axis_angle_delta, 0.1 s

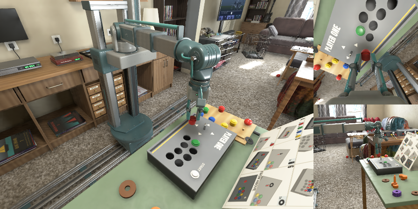R 790 -242 146, -1 1 -100, -79 -61 0, 24. Base. Camera 1004 -672 513, -57 60 -57, 72 69 1

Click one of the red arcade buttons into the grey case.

position: 4.4 -5.3 -0.2; rotation: -0.37 -0.25 -0.89 1.1; gripper: 1.2
base: 0.0 0.0 0.0
